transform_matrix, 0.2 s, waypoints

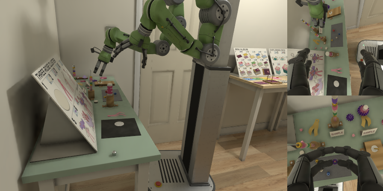R 530 -91 119, 40 2 -92, 5 -100 0, 0, tips 18 -8 131, 18 5 130, -18 13 130, -18 -13 130. L 336 124 253, 38 -44 -82, -93 -16 -34, 126, tips 18 74 147, 18 -74 147, -18 -74 147, -18 74 147. Base. Camera 336 1015 378, -8 -94 -33, -100 7 4
right matrix: 0.916 0.054 0.397 0.530 0.050 -0.999 0.022 -0.091 0.398 0.000 -0.917 0.119; gripper: 0.000; thumb: 0.018 -0.008 0.131; index: 0.018 0.005 0.130; middle: -0.018 0.013 0.130; ring: -0.018 -0.013 0.130
left matrix: -0.018 -0.927 0.376 0.336 -0.883 -0.162 -0.441 0.124 0.469 -0.340 -0.815 0.253; gripper: 0.126; thumb: 0.018 0.074 0.147; index: 0.018 -0.074 0.147; middle: -0.018 -0.074 0.147; ring: -0.018 0.074 0.147
base: 0.000 0.000 0.000

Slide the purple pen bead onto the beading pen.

right matrix: 0.905 0.184 0.383 0.539 0.167 -0.983 0.077 -0.063 0.391 -0.006 -0.920 0.162; thumb: 0.018 -0.006 0.130; index: 0.018 0.002 0.128; middle: -0.018 0.011 0.130; ring: -0.018 -0.011 0.130
left matrix: -0.018 -0.926 0.377 0.336 -0.883 -0.162 -0.441 0.124 0.469 -0.341 -0.815 0.253
